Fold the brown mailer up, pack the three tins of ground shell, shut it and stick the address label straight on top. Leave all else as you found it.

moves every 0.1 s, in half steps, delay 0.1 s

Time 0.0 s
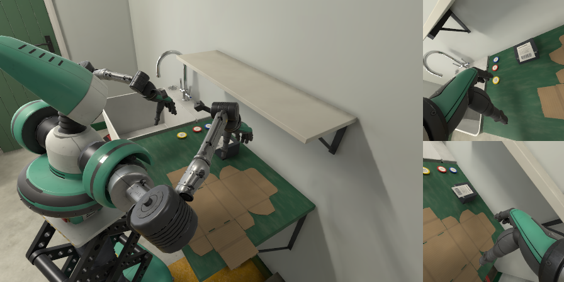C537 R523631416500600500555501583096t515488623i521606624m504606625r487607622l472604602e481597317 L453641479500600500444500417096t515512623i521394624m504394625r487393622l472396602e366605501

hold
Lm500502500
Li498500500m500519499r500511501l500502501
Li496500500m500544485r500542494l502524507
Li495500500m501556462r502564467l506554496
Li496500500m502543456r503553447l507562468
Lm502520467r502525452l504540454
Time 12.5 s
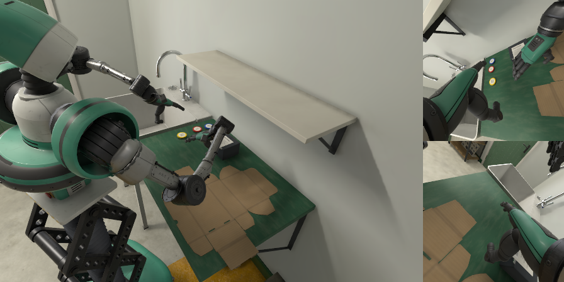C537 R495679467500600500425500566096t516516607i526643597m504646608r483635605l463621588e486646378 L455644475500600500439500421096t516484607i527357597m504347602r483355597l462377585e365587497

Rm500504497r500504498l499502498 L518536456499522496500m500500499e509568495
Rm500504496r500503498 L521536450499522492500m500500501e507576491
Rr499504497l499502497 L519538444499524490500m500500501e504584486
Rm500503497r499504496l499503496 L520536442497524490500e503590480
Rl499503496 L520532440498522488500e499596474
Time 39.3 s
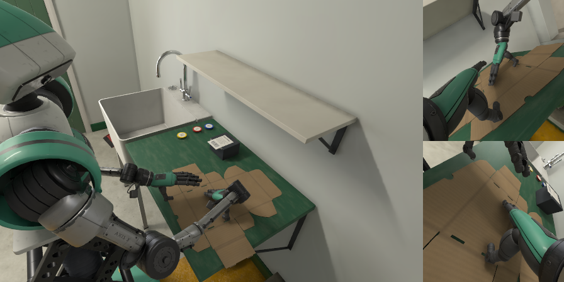C537 R516705403508599491451512586096t515516607i526649589m502658595r482646596l461624584e471648328 L475692412549587497414548483096t516484607i527357597m504347602r483355597l462377585e347662425

L474532495482504558500
L476542495485506553500
L486546496490504531500
L498540498494504513500
L504530501495504505500
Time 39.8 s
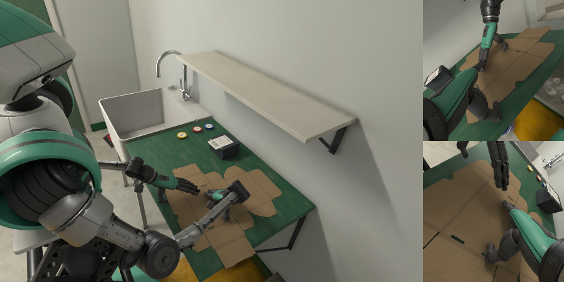C537 R516705403508599491451512586096t515516607i526649589m502658595r482646596l461624584e471648328 L469700410519597488403517482096t516484607i527357597m504347602r483355597l462377585e354662433

L511518506
L515508510
L519506510
L519506510
L517506508
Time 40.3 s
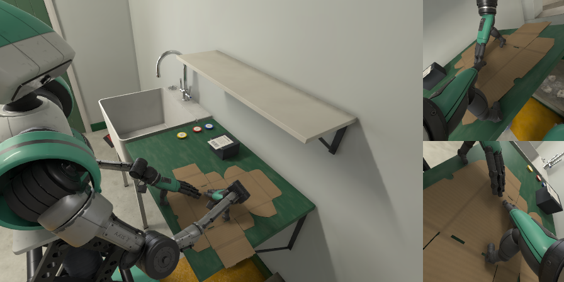C537 R516705403508599491451512586096t514516607i526649589m502658595r482646596l461624584e471648328 L471703411517598485402514484096t517484607i527357597m504347602r483355597l462377585e357663434

L517506510500500500500
L517506508
hold
hold
hold
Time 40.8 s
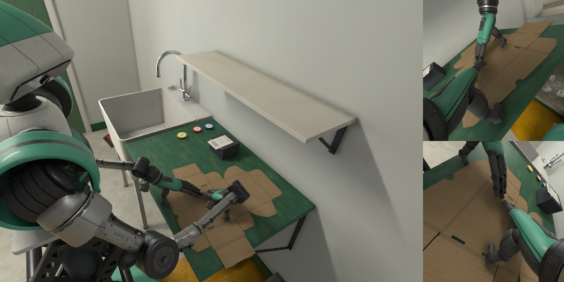C537 R516705403508599491451512586096t514516607i526649589m502658595r481646596l461624584e471648328 L472703412515598485402513484096t518488608i527357597m504347602r483355597l462377585e358663435

L512506504502508488500
L512504504503514478500
L510504503506518472500
L510504503505518474500
L512508504504512482500
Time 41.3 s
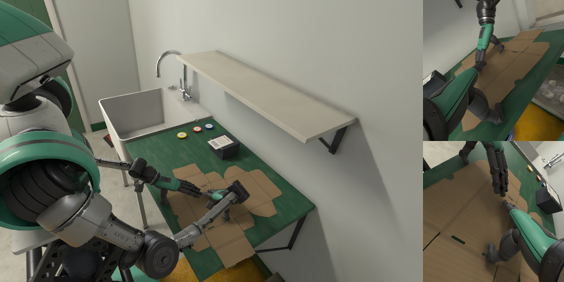C537 R516705403508599491451512586096t514516607i526649589m502658595r481646596l461624584e471648328 L472702411528595485404527495096t519488608i527357597m504347602r483355597l462377585e354661440

hold
hold
L511512506501496504500
L508514503502492512500
L506512501502490516500
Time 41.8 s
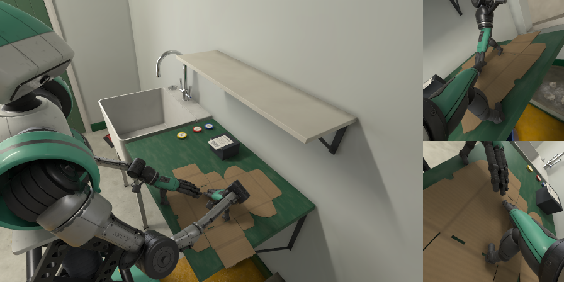C537 R516705403508599491451512586096t514516607i526649589m502658595r481646596l461624584e471648328 L471702411526596486403525495096t519487608i527357597m504347602r483355597l462377585e355661439

L504512501502490518500
L502510502502490518500
L502510502500490518500
L502510502498490518500
L502510502497490520500
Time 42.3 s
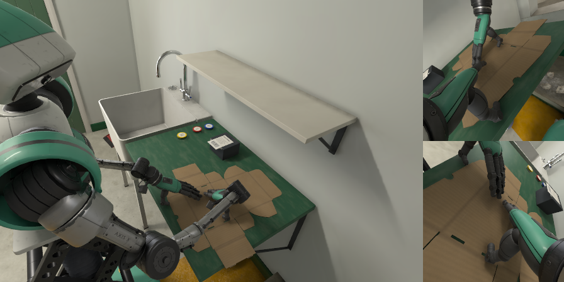C537 R516705403508599491451512586096t515516607i526649589m502658595r482646596l461624584e471648328 L471704411512598487401511488096t516484607i527357597m504347602r483355597l462377585e358663435

L505510505498494516500
L513510506498498512500
L517508510
L521508511
L519508510
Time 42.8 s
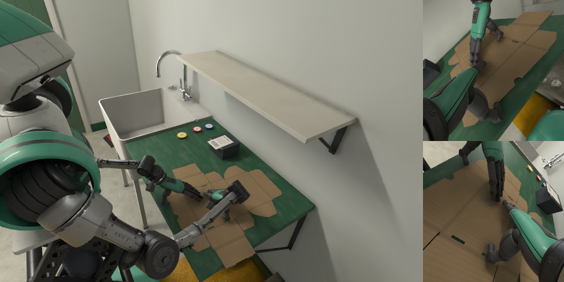C537 R516705403508599491451512586096t514516607i526649589m502658595r481646596l461624584e471648328 L471704411502599486401500484096t517486607i527357597m504347602r483355597l462377585e364663434

hold
hold
hold
L511508506501498492500
L509504505504498486500
L507502505504500482500
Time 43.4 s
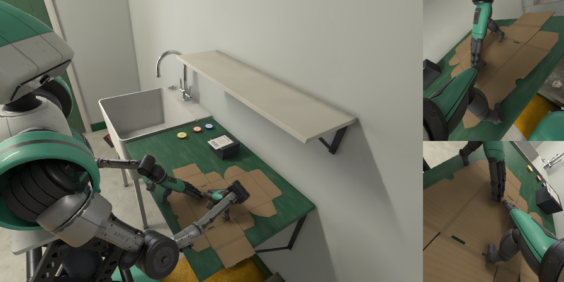C537 R516705403508599491451512586096t514516607i526649589m502658595r481646596l461624584e471648328 L472704412505599487401503484096t518488608i527357597m504347602r483355597l462377585e363663433

L506500503505500480500
L505496505503500478500
L506494503503500478500e471496504
L507490505503500480500
L507490505504500482500
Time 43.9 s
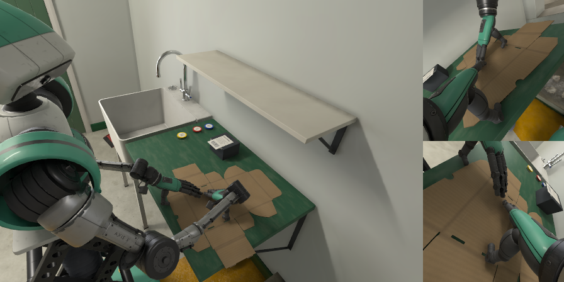C537 R516705403508599491451512586096t514516607i526649589m502658595r481646596l461624584e471648328 L472703412520597489403518484096t517487608i527357597m504347602r483355597l462377585e357663434

L507492505
hold
L509496505
hold
hold
L509492505501502492500
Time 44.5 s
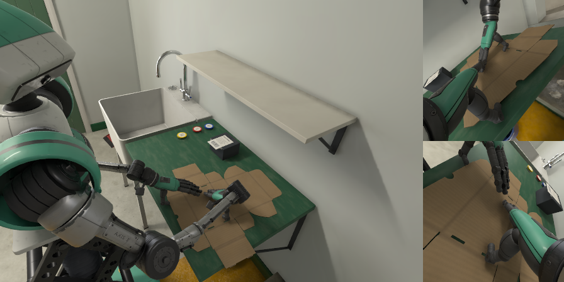C537 R516705403508599491451512586096t514516607i526649589m502658595r481646596l461624584e471648328 L472702412525596490404523484096t518487608i527357597m504347602r483355597l462377585e354662433

L509486505502502486500
L509480505502502482500
L511478506503502480500
L511474507505502478500
L513470508505502474500
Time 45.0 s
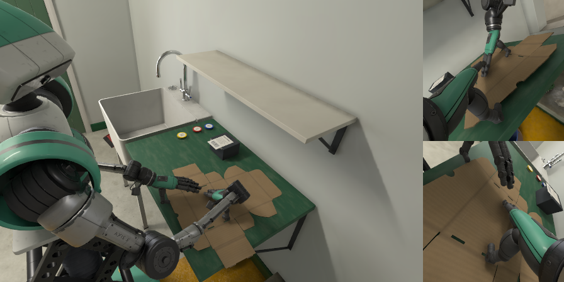C537 R516705403508599491451512586096t514516607i526649589m502658595r481646596l461624584e471648328 L472698412536593491407535486096t518487608i527357597m504347602r483355597l462377585e351662433

L519468510505502474500
L525466513507500475500
L532464516511498477500
L542466518512498483500
L557474526513498496500
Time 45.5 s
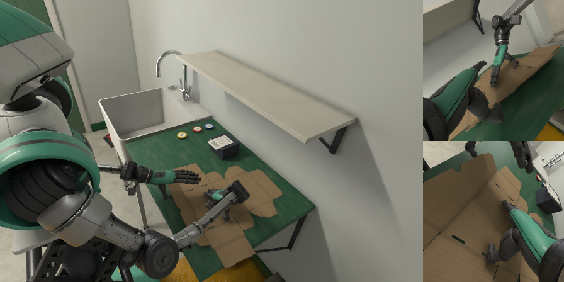C537 R516705403508599491451512586096t514516607i526649589m501658595r481646597l461624584e471648328 L475689414553584497416553489096t518487608i527357597m504347602r483355597l462377585e347661429

L571486531513498508500
L574498534510504517500
L571504531505510521500
L566520533501514520500
L563536530499512520500
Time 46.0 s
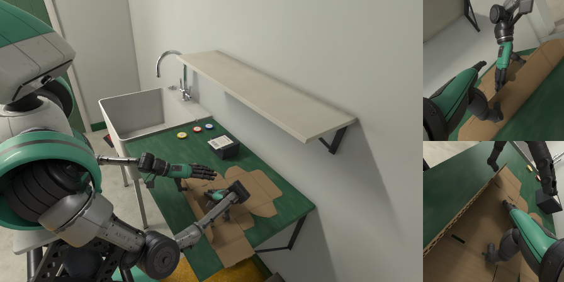C537 R516705403508599491451512586096t514516607i526649589m501658595r481646597l461624584e471648328 L491688421543590501410543497096t517484607i527357597m504347602r483355597l462377585e367662440

L551546527500506516500
L536542519501502510500
L505508505500500500500
L479484491501500490500
L445474473500490482500
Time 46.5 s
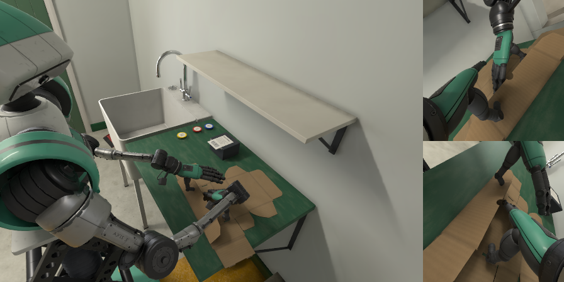C537 R516705403508599491451511586096t513516607i526649589m501658595r480646597l461624584e471648328 L496692423536593500407536499096t517484607i527357597m504347602r483355597l462377585e375660444

L420472461501482478500
L437482470500484484500
Ri501497504m504493509r501498502
Rm507493509r502498502 L502498500
Rm510492510r504498502
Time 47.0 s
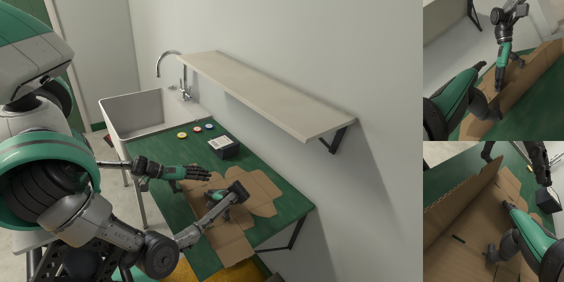C537 R516705403508599491451512586096t514516607i526647592m501658595r481646596l461624584e471648328 L484687418547588505412547491096t516484607i527357597m504347602r483355597l462377585e358663432

Ri501502498m511491511r505497503
Ri502504495m511490512r505496504
Rr503495505 L495506509501508506500
R493530491 L481514522502522516500
R493528491 L469522534503534527500
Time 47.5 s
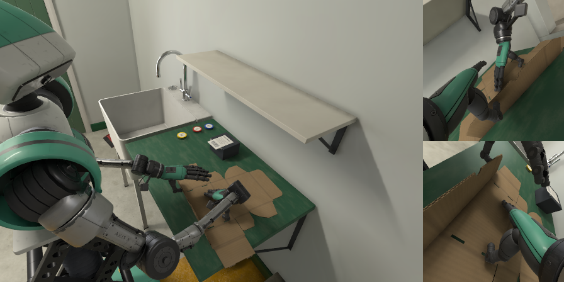C537 R516705403507599491451511587096t515516607i528648591m504658596r485645597l461624584e471648328 L483688419545589503411545494096t516484607i527357597m504347602r483355597l462377585e358663434

L465524538502540531500
L465526540502542531500
L465524538502540531500
L475518537501538522500
L498506534499538508500
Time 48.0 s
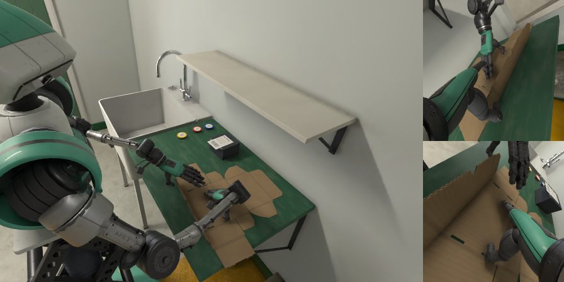C537 R516705403507599491451511587096t515516607i528648591m505658596r485644597l461624584e471648328 L472695428520598495407520530096t516484607i527357597m504347602r483355597l462377585e362648467

L520496533495536495500
L534490531491536489500
L537492523490530487500
L536494515490522485500
L531498506490516485500
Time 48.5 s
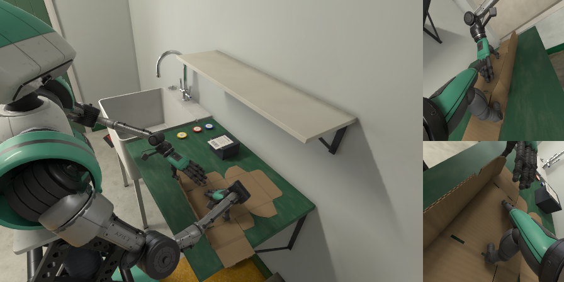C537 R516705403507599491451511587096t515516607i528648591m505658596r485644597l461624584e471648328 L478693433524596484420529552096t516484607i527357597m504347602r483355597l462377585e368640476

L528500504490514485500
L528502500488514484500
L527504495488512486500
L525504491490512487500
L523504491489514489500
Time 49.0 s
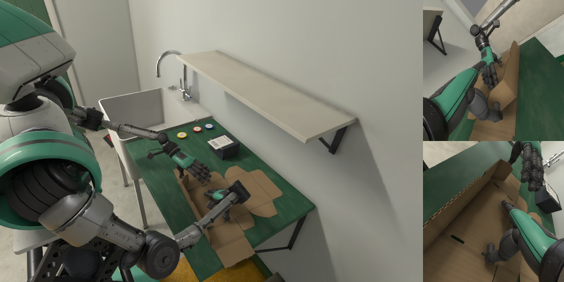C537 R516705403507599491451511587096t515516607i528648591m505658596r485644597l461624584e471648328 L485693432534590472431544558096t516484607i527357597m504347602r483355597l462377585e373643473

L526504485488514486500
L531502476486516486500
L531502464486516486500
L526500457487516488500
L514502453489514491500
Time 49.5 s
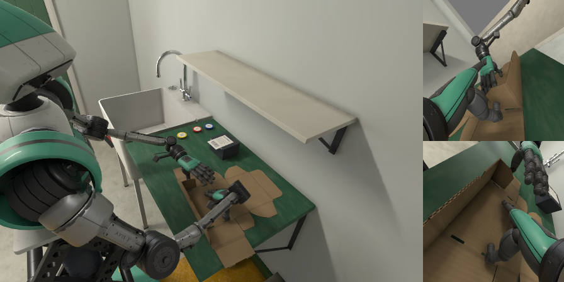C537 R516705403507599491451511587096t515516607i528648591m505658596r485644597l461624584e471648328 L491692426539581457445558560096t516484607i527357597m504347602r483355597l462377585e380649464

L504502452489512491500
L494504455491512493500e504510482
L485504458491510493500e498508486
L482506465493508495500e491508489
L480506471
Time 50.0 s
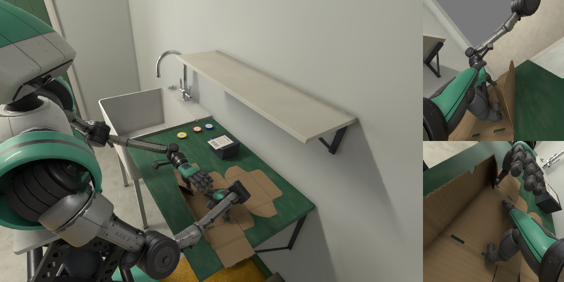C537 R516705403507599491451511587096t515516607i528648591m505658596r485644597l461624584e471648328 L490692414540574446456567560096t516484607i527357597m504347602r483355597l462377585e384652458

L494504497500500502500
L520496535507492507500
L532494567513486510500
L518496581515482512500
L501494583513476512500
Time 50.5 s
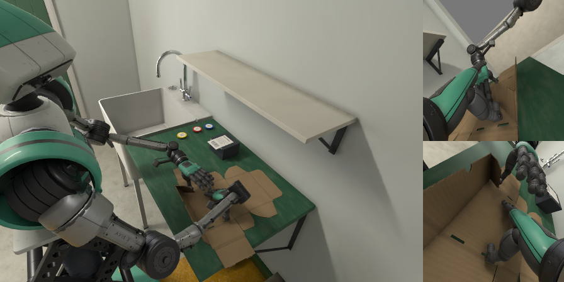C537 R516705403507599491451511587096t515516607i528648591m505658596r485644597l461624584e471648328 L492692420540578452451562561096t516484607i527357597m504347602r483355597l462377585e383651460

L496484578507466509500
L508482576507464507500
L526494580511474511500e504470535
L548508585517486522500
L564522585524494531500
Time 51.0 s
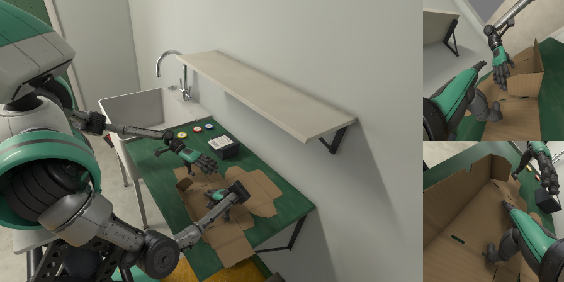C537 R516705403507599492452511587096t515516607i528648591m505658596r485644597l461624584e471648328 L494690441541586469431552552096t516484607i527357597m504347602r483355597l462377585e378646469

L569532571534494535500
L566538555544494532500
L554542537549494526500
L539542523544496520500
L525538509532496516500
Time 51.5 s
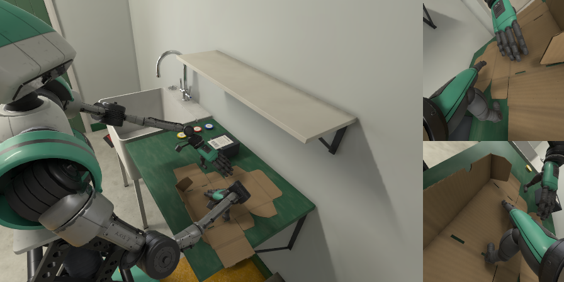C537 R516705403507599491451511587096t515516607i528648591m505658596r485644597l461624584e471648328 L508700457517598502420513558096t516484607i527357597m504347602r483355597l462377585e400634469

L512534502521498513500
L506524497
L502514498504502502500
hold
hold
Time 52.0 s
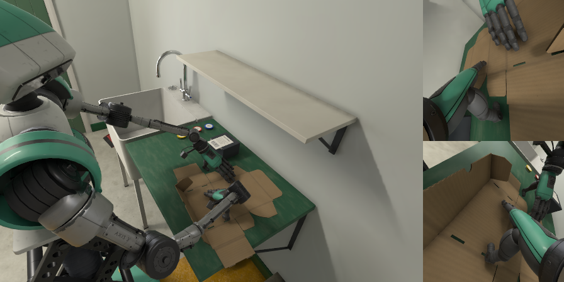C537 R516705403507599491451511587096t515516607i528648591m505658596r485644597l461624584e471648328 L510705458510598515419500558096t516484607i527357597m504347602r483355597l462377585e408632465

L506506489
L511508479
L514508472498500500500
L513508475
L508508483
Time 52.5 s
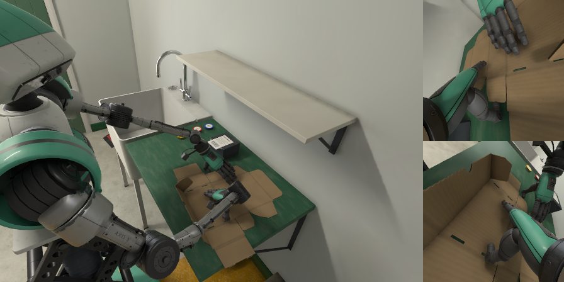C537 R516705403507599492451511587096t515516607i528648591m505658596r485644597l461624584e471648328 L512705455510598515418500558096t515484607i527357597m504347602r483355597l462377585e410632464

L506506487495500495500
L503502490490500487500
L501496492484500480500
L499492494481500475500
L499486494481500475500
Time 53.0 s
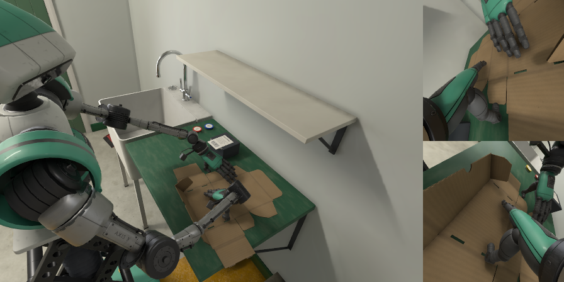C537 R516705403507599492451511587096t515516607i528648591m505658596r485644598l461624584e471648328 L512704454519598508419511557096t513486607i527357597m504347602r483355597l462377585e407634465

L499478492483500476500e462518513
L501472490483500478500
L504466484482502484500
L507462477479504487500
L512458467477506493500
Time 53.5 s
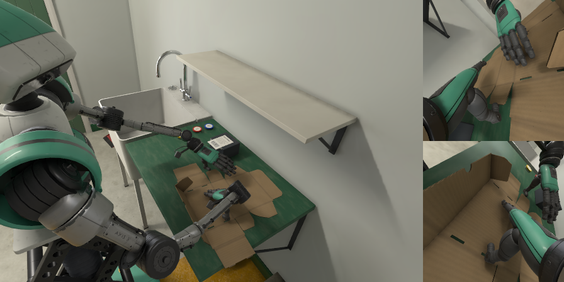C537 R516705403507599492451511587096t515516607i528648591m505658596r485644598l461624584e471648328 L512697453536593494423533555096t513485607i527357597m504347602r483355597l462377585e398638467

L516462458474508497500
L520472452474508497500
L520486452476506497500
L519494464481504491500
L516500470486502486500
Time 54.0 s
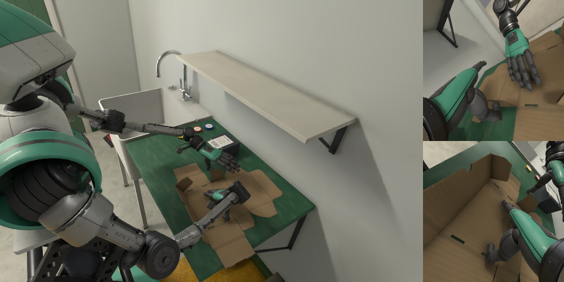C537 R516705403507599492451511587096t515516607i528648591m505658596r485644598l461624584e471648328 L516689443538589474428546551096t515484607i527357597m504347602r483355597l462377585e401640464

L514510472488500484500
L516516470491500489500
L520526466
L524536467500500500500
L524546473505500507500
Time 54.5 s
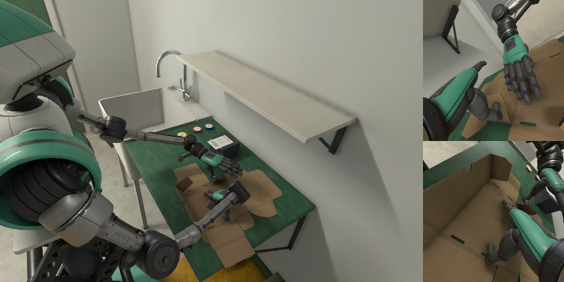C537 R516705403507599492451511587096t515516607i528648591m505658596r485644598l461624584e471648328 L520692435546583467433556548096t516484607i527357597m504347602r483355597l462377585e404644456

L518542482509500511500
L504508499505500507500
L492472517497498496500
L480458534493498491500e454510541
L474458545493500491500
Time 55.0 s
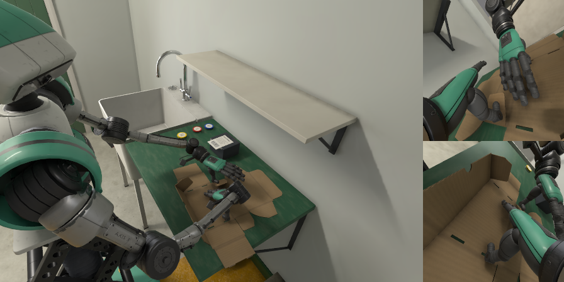C537 R516705403507599492451511587096t515516607i528648591m505658596r485644598l461624584e471648328 L521694434544584469431554549096t516484607i527357597m504347602r483355597l462377585e407643453

L471472555498500498500
L468486560504500502500
L449494564511504509500
L429498565514510514500
L417500566518512516500e439476563
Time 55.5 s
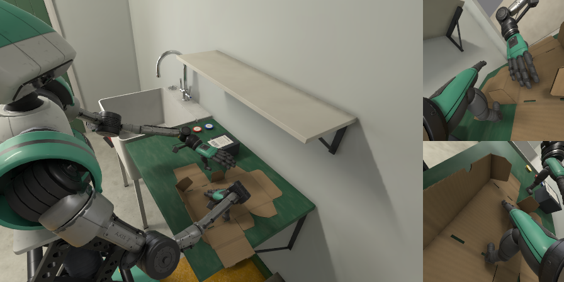C537 R516705403507599492451511587096t515516607i528648591m505658596r485644598l461624584e471648328 L510688448543586471432551552096t516484607i527357597m504347602r483355597l462377585e397643463

L414502559520512517500
L410516553526512515500
L407534547530512516500
L418548538534510517500
L438552530534506518500
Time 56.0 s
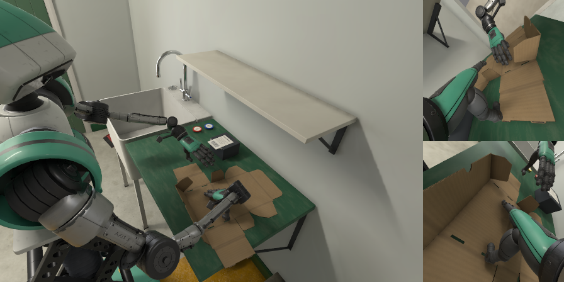C537 R516705403507599492451511587096t515516607i528648591m505658596r485644598l461624584e471648328 L487693463529595488432529568096t516484607i527357597m504347602r483355597l462377585e380637477

L461552517530502520500
L481546510526500519500
L498538502520500517500
L504528499513500512500
L504516499
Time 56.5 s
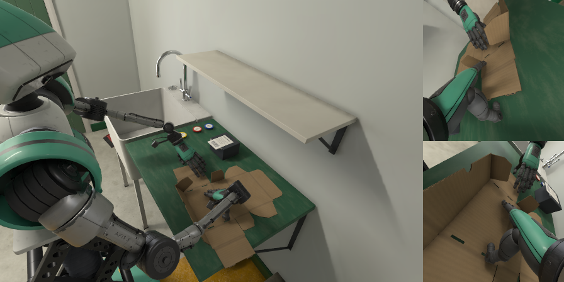C537 R516705403507599492451511587096t515516607i528648591m505658596r485644598l461624584e471648328 L479705467514598511431502572096t516484607i527357597m504347602r483355597l462377585e377634480

L502510500502500502500
hold
hold
L506508489
L510508481e508500499
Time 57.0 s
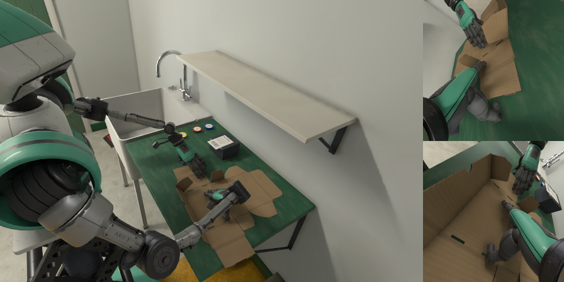C537 R516705403507599492451511587096t515516607i528648591m505658596r485644598l461624584e471648328 L479705467512598513431499572096t516483607i527357597m504347602r483355597l462377585e379634479

L513508474
L513508475
L510508481496500498500
L508506487493500495500
L503502490487500488500
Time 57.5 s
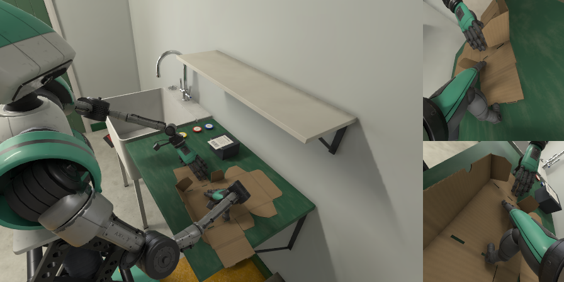C537 R516705403507599492451511587096t515516607i528648591m505658596r485644598l461624584e471648328 L480705463513598513431500572096t514486607i527357597m504347602r483355597l462377585e380634479

L503498492480500483500
L503490492477500479500
L505482493477500479500
L506474489476502481500
L508466485476506483500
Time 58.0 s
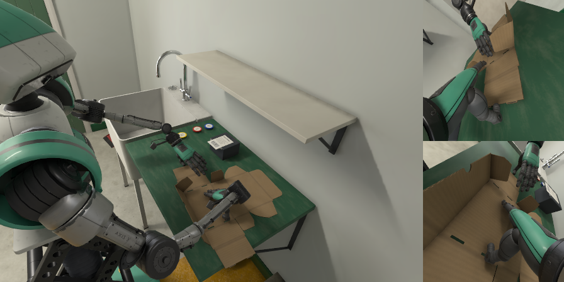C537 R516705403507599492451511587096t515516607i528648591m506658596r485644598l461624584e471648328 L480702463527596497433521571096t514487608i527357597m504347602r483355597l462377585e375637478

L511462479475510487500
L513458475473516488500
L516460470473518490500
L516464470475520493500
L519468464472522496500
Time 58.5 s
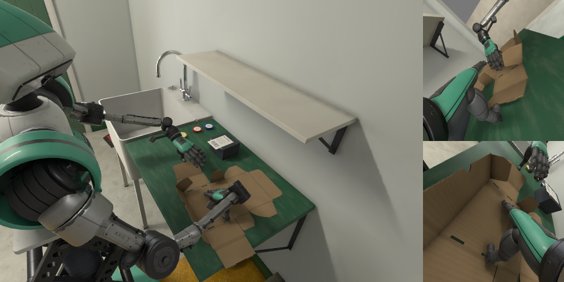C537 R516705403507599492451511587096t515516607i528648591m506658597r485644598l461624584e471648328 L481692459534591475444541572096t515487608i527357597m504347602r483355597l462377585e374639477

L521468460470526496500
L523464459476524499500
L523456461484520502500
L526444457494512503500e528484504
L529444447500506502500e519484507
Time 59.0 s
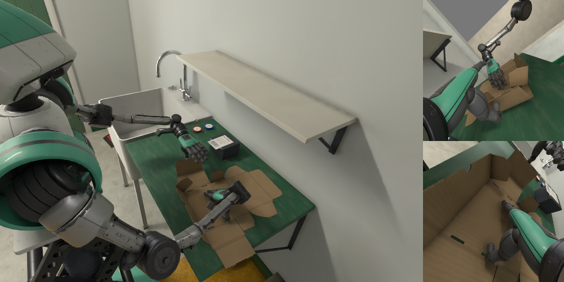C537 R516705403507599492451511587096t515516607i528648591m506658596r485644598l461624584e471648328 L486680448527584454458554573096t516484607i527357597m504347602r483355597l462377585e386638474

L534452438e518490502
L539464430
L542476427496500498500
L542488425493500495500
L540504426489500494500
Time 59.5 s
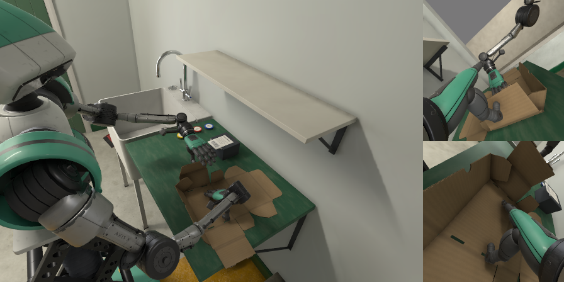C537 R516705403507599492451511587096t515516607i528648591m506658597r485644598l461624584e471648328 L493671433527584453459554573096t516484607i527357597m504347602r483355597l462377585e390637473

L537518432487500494500
L531526446487500492500
L520524466491498493500
L501500504504498502500e497492510
L485472540517500510500e484466546
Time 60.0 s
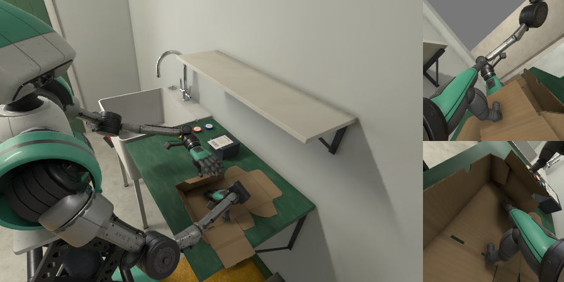C537 R516705403507599492451511587096t515516607i528648591m506658596r485644598l461624584e471648328 L500674419531578446461563568096t516483607i527357597m504347602r483355597l462377585e397642464

L476462561521500513500
L472472559517500510500
L475478555513500508500
L477476555513500508500
L480462562517500512500
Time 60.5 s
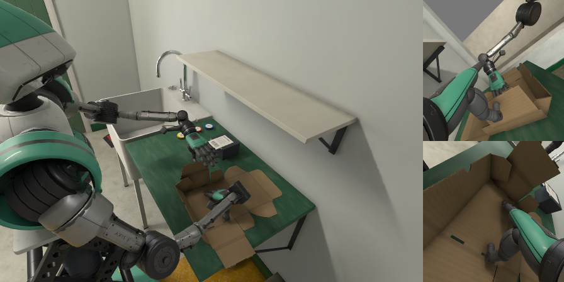C537 R516705403507599492451511587096t515516607i528648591m506658597r485644598l461624584e471648328 L493667433524588459457548576096t516484607i527357597m504347602r483355597l462377585e392635474

L484452564520500515500
L492464545515500510500
hold
hold
hold
